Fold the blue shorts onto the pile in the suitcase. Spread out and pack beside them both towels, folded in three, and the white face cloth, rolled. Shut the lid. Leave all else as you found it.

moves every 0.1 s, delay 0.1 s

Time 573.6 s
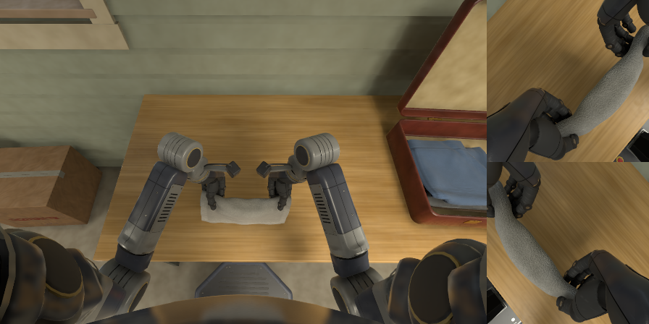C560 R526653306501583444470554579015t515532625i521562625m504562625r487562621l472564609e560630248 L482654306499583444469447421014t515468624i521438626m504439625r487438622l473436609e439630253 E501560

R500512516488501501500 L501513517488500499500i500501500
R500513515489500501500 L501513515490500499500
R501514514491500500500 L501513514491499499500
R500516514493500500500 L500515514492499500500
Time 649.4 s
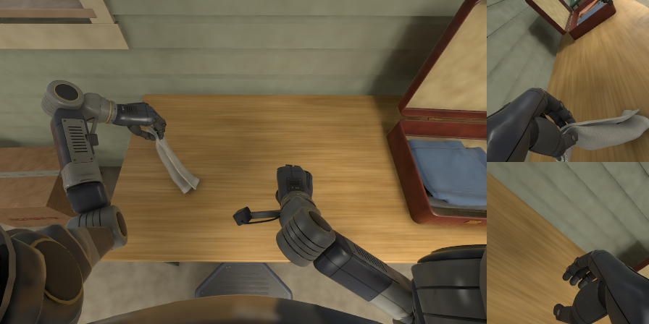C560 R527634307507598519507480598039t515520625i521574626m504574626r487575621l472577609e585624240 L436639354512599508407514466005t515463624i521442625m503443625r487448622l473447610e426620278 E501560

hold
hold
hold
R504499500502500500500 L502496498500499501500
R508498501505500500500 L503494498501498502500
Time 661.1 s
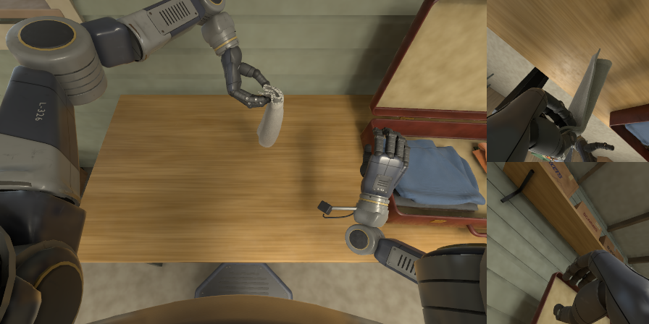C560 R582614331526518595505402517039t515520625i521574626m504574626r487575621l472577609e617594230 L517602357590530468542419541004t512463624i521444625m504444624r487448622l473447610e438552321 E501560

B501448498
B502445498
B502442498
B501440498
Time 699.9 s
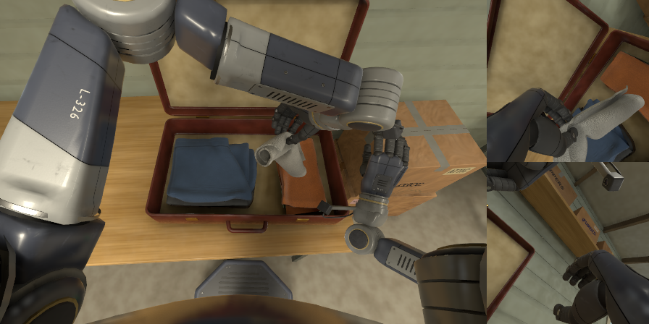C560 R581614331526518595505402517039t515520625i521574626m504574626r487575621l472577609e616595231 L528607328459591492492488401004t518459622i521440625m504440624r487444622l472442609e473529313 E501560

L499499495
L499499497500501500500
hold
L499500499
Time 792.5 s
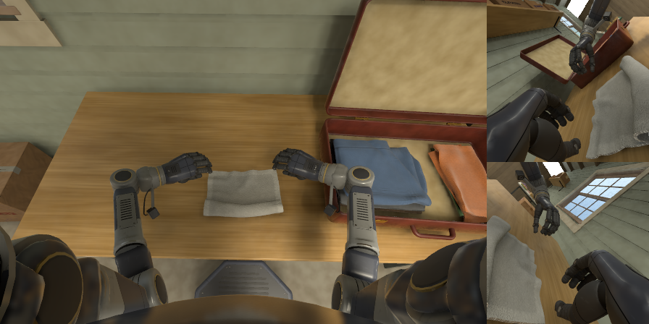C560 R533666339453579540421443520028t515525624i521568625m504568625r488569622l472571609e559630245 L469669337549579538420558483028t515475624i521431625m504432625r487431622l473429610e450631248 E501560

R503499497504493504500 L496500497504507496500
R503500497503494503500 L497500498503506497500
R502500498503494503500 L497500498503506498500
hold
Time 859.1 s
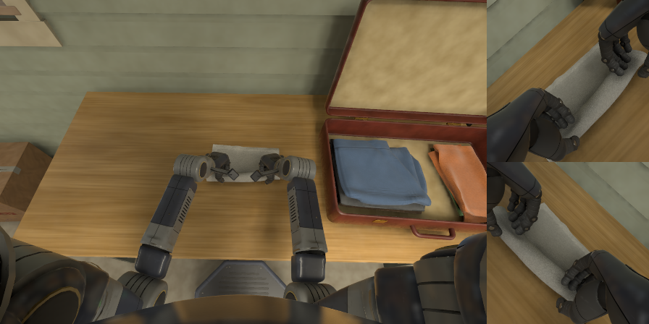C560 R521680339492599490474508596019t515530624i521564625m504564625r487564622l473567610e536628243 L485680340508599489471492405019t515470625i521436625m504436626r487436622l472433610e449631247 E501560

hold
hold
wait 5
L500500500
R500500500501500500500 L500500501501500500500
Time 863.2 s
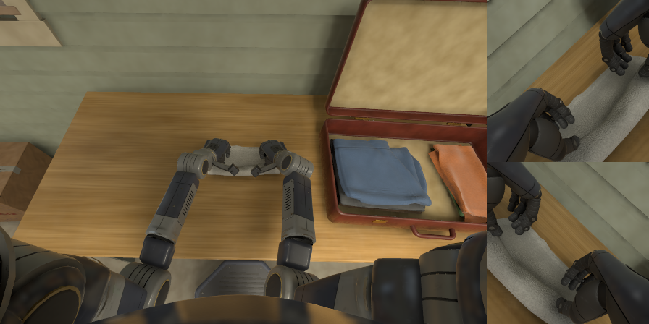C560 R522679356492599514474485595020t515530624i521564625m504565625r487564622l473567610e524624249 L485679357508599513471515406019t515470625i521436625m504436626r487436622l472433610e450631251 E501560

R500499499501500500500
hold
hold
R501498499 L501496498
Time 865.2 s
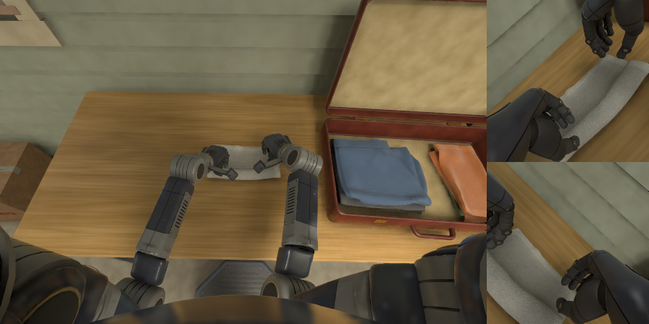C560 R523665352492599514474484595020t515530624i521564625m504565625r487564622l473567610e523624245 L484672341508600500471503404019t515470625i521436625m504436626r487436622l472433610e448631243 E501560

R501495498 L500500484497501500500
L500499490
hold
hold
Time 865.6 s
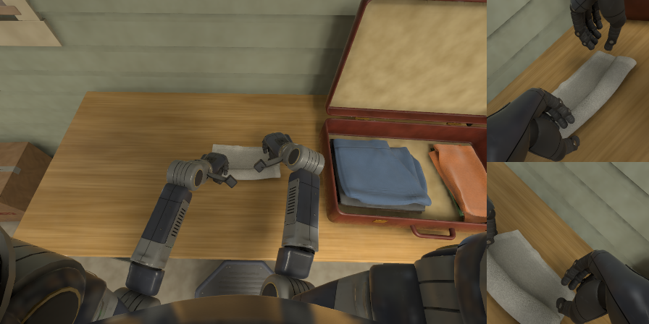C560 R524663352492599514474484595020t515530624i521564625m504565625r487564622l473567610e523624245 L484672335508600496470499405019t515470625i521436625m504436626r487436622l472433610e447630239 E501560

R500499499
hold
R500500498
R499502496499500500500
R499504493498500500500
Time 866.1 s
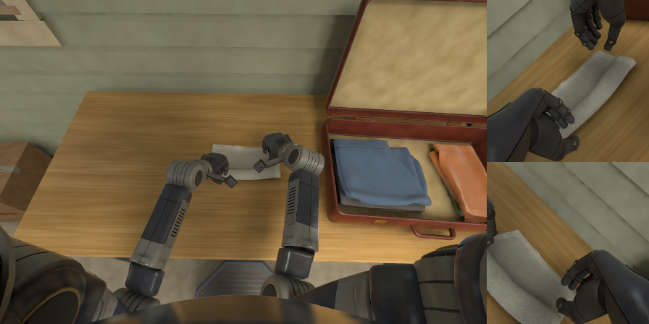C560 R523664352492599514474484595020t515530624i521564625m504565625r487564622l473567610e523624245 L484672335508600496470499405019t515470625i521436625m504436626r487436622l472433610e447630239 E501560

R497506489498499500500
R497508487497499501500
R497510484496499501500
R497512482496499500500e507502489
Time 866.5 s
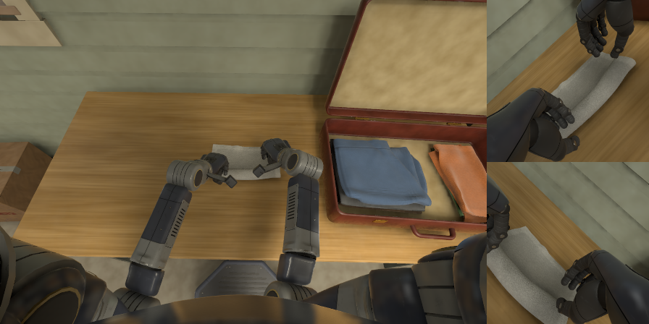C560 R522667347491599510473488596020t515530624i521564625m504565625r487564622l473567610e524624242 L484672335508600496470499405019t515470625i521436625m504436626r487436622l472433610e447630239 E501560

R498512480495499500500e510503487
R499513479495500500500e511503488
R501513479495499500500e512503488
R503512479495499499500e514503489
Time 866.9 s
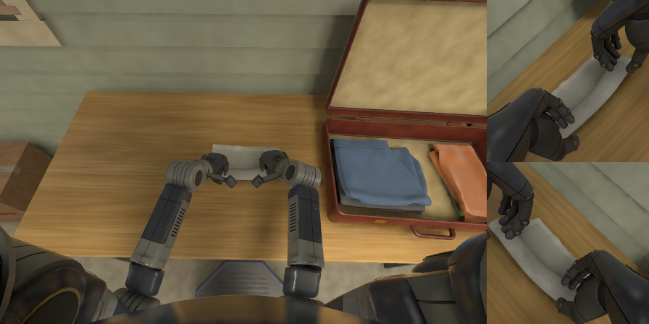C560 R521674337491600502472495596020t515530624i521564625m504565625r487564622l473567610e529626235 L484672335508600496470499405019t515470625i521436625m504436626r487436622l472433610e447630239 E501560

R504510480495500499500e516504489
R505509483495500499500e518504491
R506507485496499498500e520504493
R507505488497499498500e521504494
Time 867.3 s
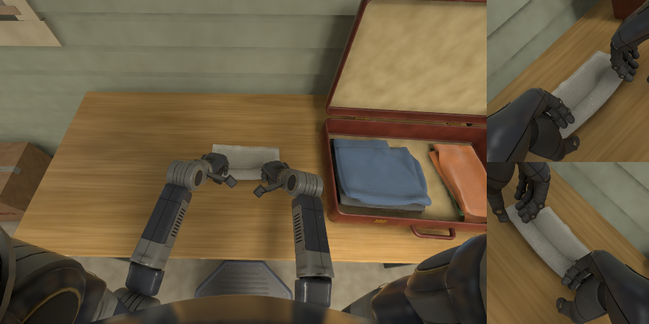C560 R523677330492600496472502596020t515530624i521564625m504565625r487564622l473567610e534627231 L484672335508600496470499405019t515470625i521436625m504436626r487436622l472433610e447630239 E501560

R508502491498500499500e521504497
R508499495498500499500e521503500
R507498497498500498500e520503502
R506496499499501498500e518503503
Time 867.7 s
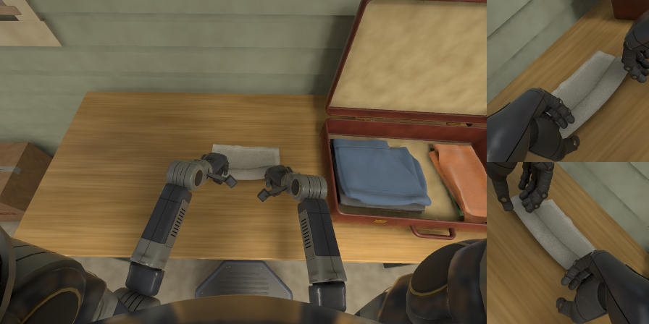C560 R526678327494600493471505596020t515530624i521564625m504565625r487564622l473567610e542628229 L484672335508600496470499405019t515470625i521436625m504436626r487436622l472433610e447630239 E501560

R504494501e516503504
R503493503e515503506
R501491505501501500500e513502508
R499490507e511502509
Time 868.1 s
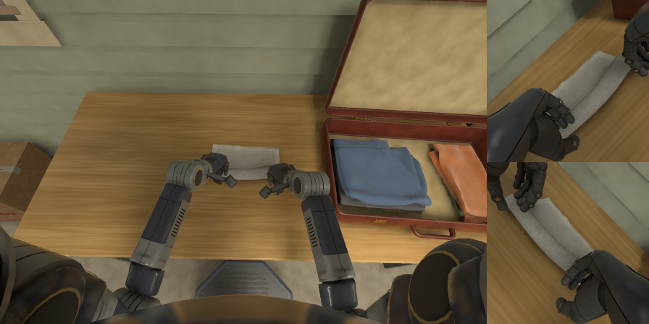C560 R528676328496600492472506596020t515530624i521564625m504565625r487564622l473567610e549629231 L484672335508600496470499405019t515470625i521436625m504436626r487436622l472433610e447630239 E501560

R497489507501501500500e509501509
R495489507501501501500e507501509
R494489506501500501500e505501508
R494490505502500501500e504502507
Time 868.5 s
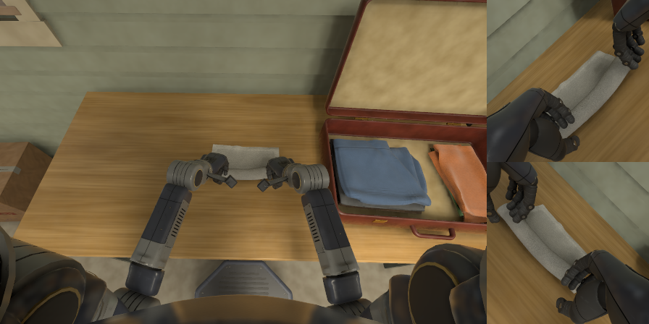C560 R526671332495600494474504596020t515530624i521564625m504565625r487564622l473567610e553630234 L484672335508600496470499405019t515470625i521436625m504436626r487436622l472433610e447630239 E501560

R494490505502501502500e503501506
R494491504
R495492504501500501500
R495494502501500501500
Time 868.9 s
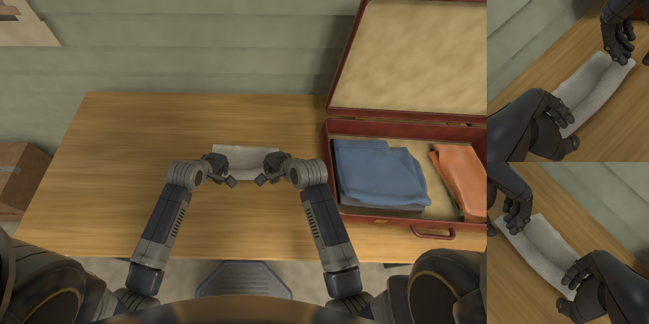C560 R524667334493600496474502597020t515530624i521564625m504565625r487564622l473567610e555630237 L484672335508600496470499405019t515470625i521436625m504436626r487436622l472433610e447630239 E501560

R497496501
R498498500500500501500
hold
hold
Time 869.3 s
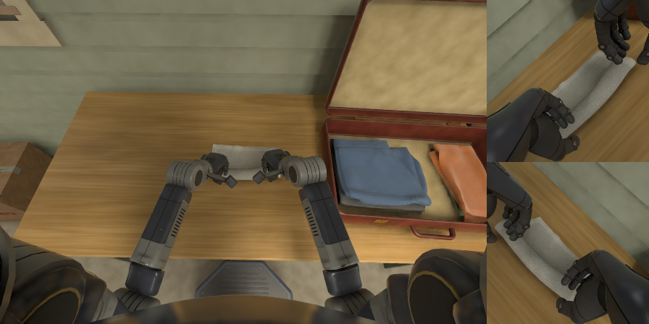C560 R522666335491600497474501597020t515530624i521564625m504565625r487564622l473567610e555630238 L484672335508600496470499405019t515470625i521436625m504436626r487436622l472433610e447630239 E501560

hold
R500502497 L500500496
R499505494 L500501493499500500500
R499508492499500500500 L501502491
R498509491 L501504490499500500500
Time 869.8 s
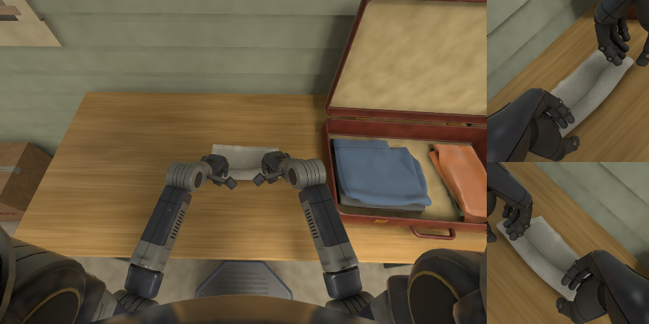C560 R522668333491600496474502597020t515530624i521564625m504565625r487564622l473567610e555630237 L484672333508600495470498405019t515470625i521436625m504436626r487436622l472433610e446630238 E501560

R498511492499500500500 L501505492498500500500
R499512493498500500500 L501505495498500500500
R499513496 L501507497
R500513498499500500500 L500508498
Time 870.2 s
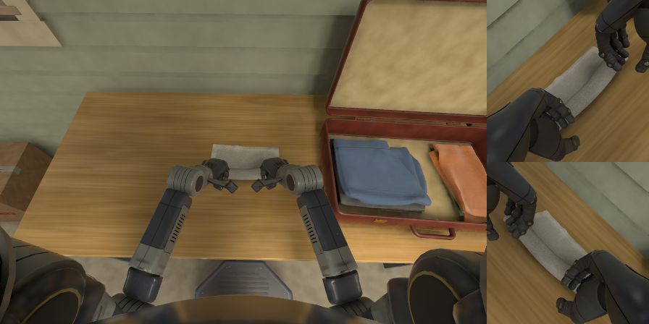C560 R521673331491599494474504597020t515530624i521564625m504565625r487564622l473567610e555630235 L484675331508599493470496405019t515470625i521436625m504436626r487436622l472433610e446630237 E501560

R500513499 L500508499
R500512500 L500508501
R500510500 L500508501
R500507501 L499506501
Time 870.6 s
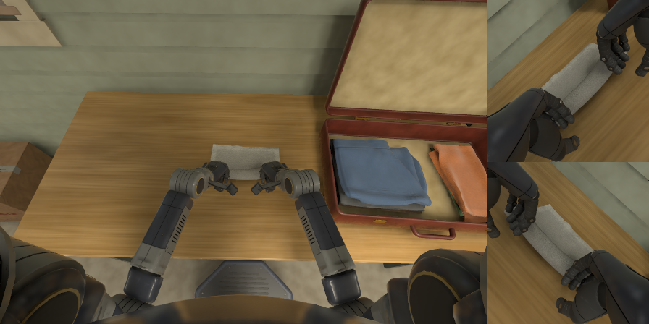C560 R521678331491599493474504597020t515530624i521564625m504565625r487564622l473567610e555630235 L484679331508599493470496405019t515470625i521436625m504436626r487436622l472433610e446630237 E501560

L500503501
R500500500
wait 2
R500500500 L500499500
R500500502 L500499501
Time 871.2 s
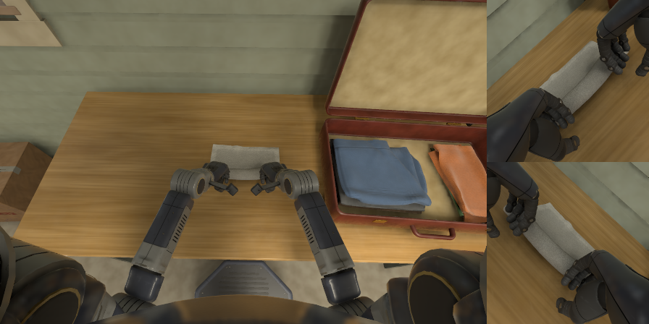C560 R521680331491599493474504597020t515530624i521564625m504565625r487564622l473567610e555630235 L484680331508599493470496405019t515470625i521436625m504436626r487436622l472433610e446630237 E501560

R500499503 L500499503
R500499503 L500499503
R500499503 L500500503
R500499503 L499500503
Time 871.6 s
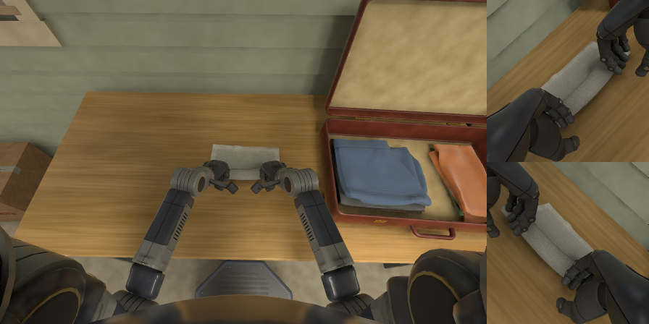C560 R521680333491599493474504597020t515530624i521564625m504565625r487564622l473567610e555630236 L484680333508599493470496405019t515470625i521436625m504436626r487436622l472433610e446630238 E501560

R500499504 L499499504
R500500504 L500499504
R500500504 L500499505
R500499505 L500499505
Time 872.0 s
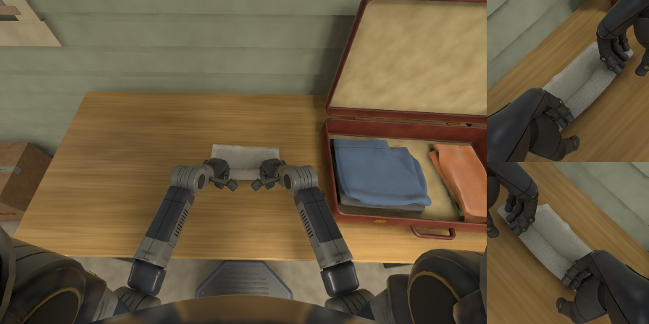C560 R521680335491599493474504597020t515530624i521564625m504565625r487564622l473567610e555630238 L484680334508599493470496405019t515470625i521436625m504436626r487436622l472433610e447630240 E501560

R500499505 L500499505
R500499505 L500500505
R500499505 L500500505
R500499506 L500499505
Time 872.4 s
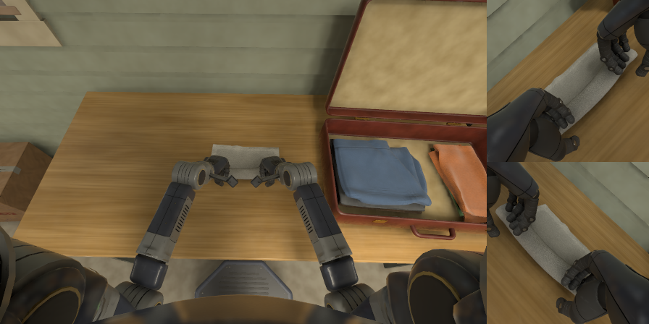C560 R521680337491599493474504597020t515530624i521564625m504565625r487564622l473567610e555631241 L484680337508599493470496405019t515470625i521436625m504436626r487436622l472433610e448630242 E501560

R500500506 L500499506
R500500506 L500499506
R500499506 L500499506
R500499506 L500499506
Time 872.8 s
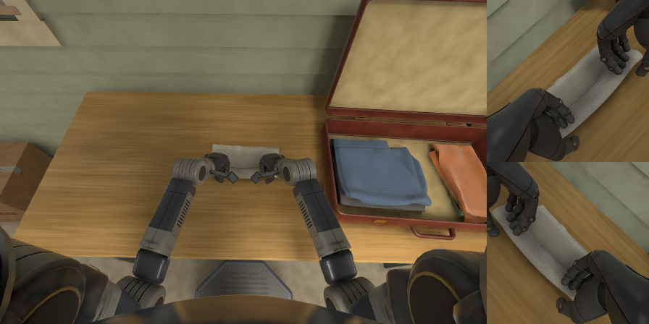C560 R521680340491599493474504597020t515530624i521564625m504565625r487564622l473567610e556631244 L484680340508599493470496405019t515470625i521436625m504436626r487436622l472433610e448631245 E501560

R500499506 L501499507
R500499507 L501500507
R501500507 L500500507
R501500507e497500508 L500499507
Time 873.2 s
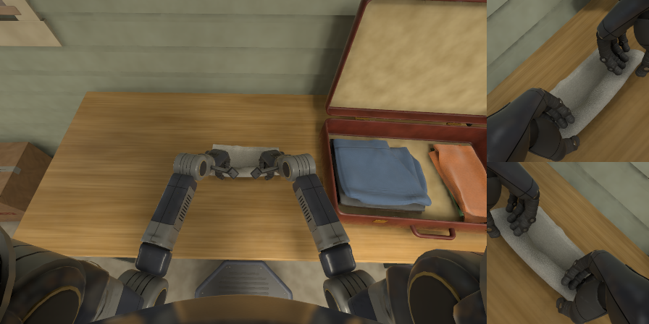C560 R521680343491599493474504597020t515530624i521564625m504565625r487564622l473567610e556631247 L485680343508599493470496405019t515470625i521436625m504436626r487436622l472433610e449631248 E501560

R500499508 L500499507
R499499507 L500499507
R501499507 L500499507
R500499507 L500500507
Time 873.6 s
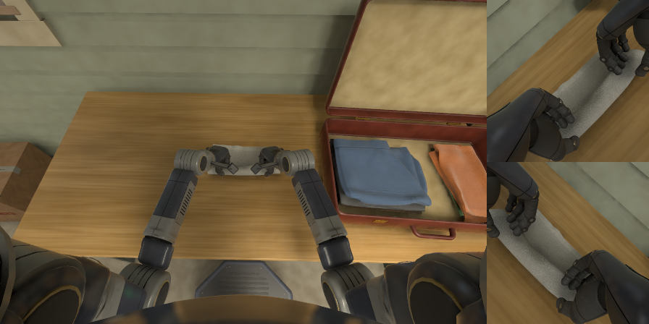C560 R522680347491599493474504597020t515530624i521564625m504565625r487564622l473567610e555630251 L485679347508599493470496405019t515470625i521436625m504436626r487436622l472433610e450630252 E501560

R500500507502500500500 L500500507502500500500
R500500507503500500500 L500499507503500500500
R500500506504500500500 L500500506504500500500
R500500506506500500500 L500500506505500500500
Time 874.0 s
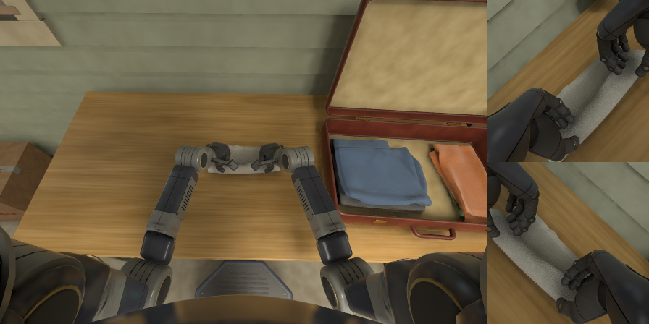C560 R522680350491599495474502597020t515530624i521564625m504565625r487564622l473567610e555630253 L485680350508600495470498405019t515470625i521436625m504436626r487436622l472433610e451630253 E501560

R500500506506500500500 L500500506506500500500
R500500506505500500500 L500500506505500500500
R500500506504500500500 L500500506504500500500
R500499507503500500500 L500499507504499500500
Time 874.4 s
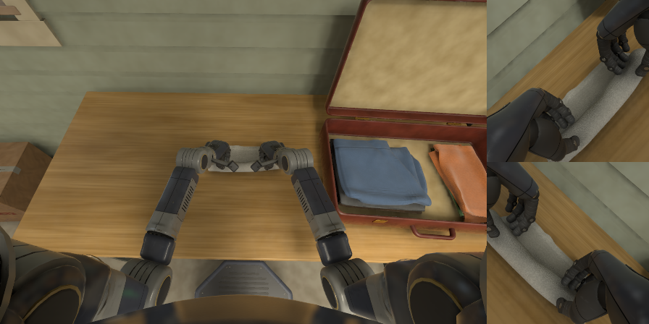C560 R522680354491600503474495596020t515530624i521564625m504565625r487564622l473567610e555630252 L485680354508600502470505405019t515470625i521436625m504436626r487436622l472433610e451630253 E501560

R500499507503500500500 L500499507503499500500
R500499506503500500500 L500499506503500500500
R501499506503500500500 L500499506503500500500
R501499506503500500500 L500499506503500500500
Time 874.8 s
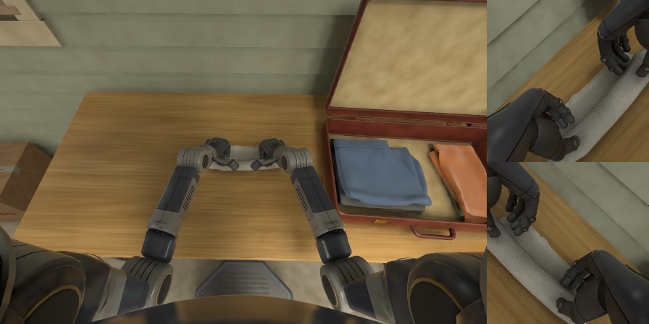C560 R522680358491599508474490596020t515530624i521564625m504565625r487564622l473567610e555630254 L485680357508599508471510405019t515470625i521436625m504436626r487436622l472433610e451630254 E501560

R500499506503500500500 L500498506503500500500
R500499506 L500499506
R500499505502500500500 L500499506502500500500
R500499505502500500500 L500499505503500500500
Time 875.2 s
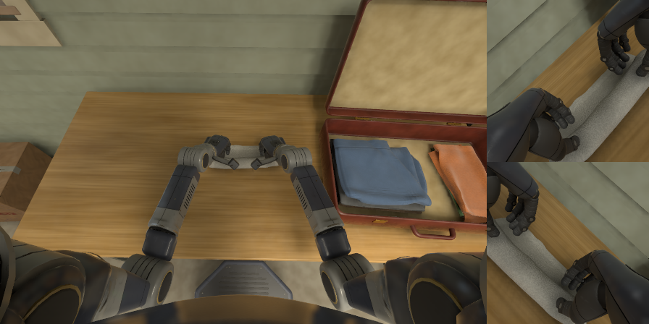C560 R522680361491599511474487596020t515530624i521564625m504565625r487564622l473567610e555630255 L485680361508599511471513405019t515470625i521436625m504436626r487436622l472433610e451630256 E501560

R500498505502500500500 L500499504
R500498505502500500500 L500499504502500500500
R500499504502500500500 L500498505
R500499504 L500499505501500500500
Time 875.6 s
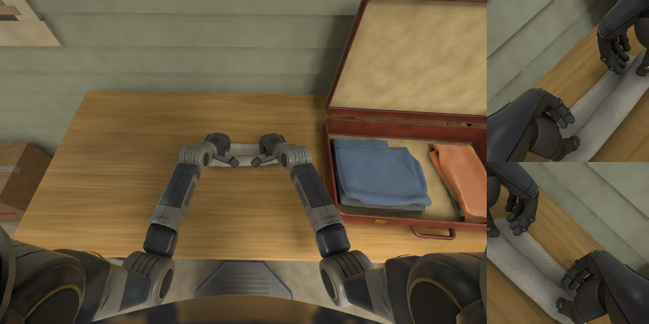C560 R522679363491599514474484595020t515530624i521564625m504565625r487564622l473567610e555630256 L485679363508599514471516406019t515470625i521436625m504436626r487436622l472433610e452630257 E501560

R500499504501500500500 L500499505502500500500
R500499504 L500499504t500500499
R500499504502500500500 L500499503
R500498504 L500498503501500500500
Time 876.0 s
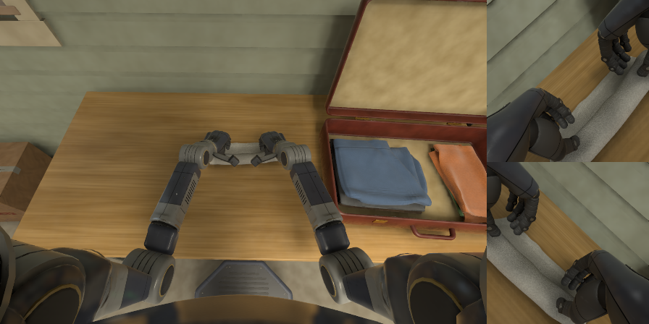C560 R522679365491598515474483595020t515530624i521564625m504565625r487564622l473567610e555629258 L485679365508598516471518406019t515470625i521436625m504436626r487436622l472433610e452630258 E501560

R500499503 L500498503t500501500
R500499502 L500499503
R500499502 L500499502
R500499502501500500500 L501499502501500500500
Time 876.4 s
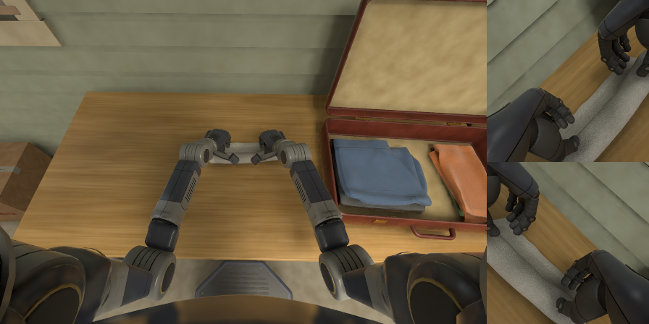C560 R522679367491598517474482595020t515530624i521564625m504565625r487564622l473567610e555629259 L485679367508598517471518406020t515471624i521436625m504436626r487436622l472433610e452630260 E501560

R500499501
hold
L500499499
hold
Rt501499500
R500499501 L500499500
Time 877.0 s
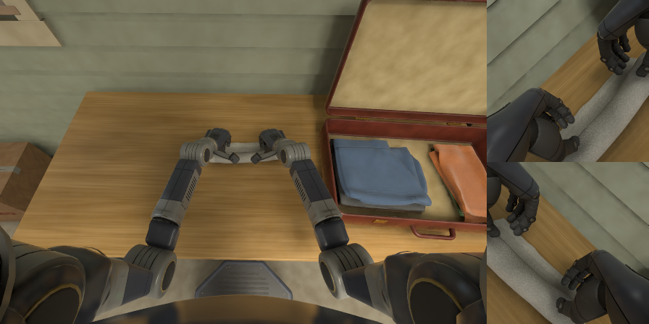C560 R522679368491598517474481595020t515530624i521564625m504565625r487564622l473567610e555629260 L485679368508598517471519406020t515471624i521436625m504436626r487436622l472433610e452629260 E501560

R500498502501500500500 L500498502501500500500
R500498503 L500498503
R500499504501500500500t499500500 L500498504501500500500
R500499505 L500499504
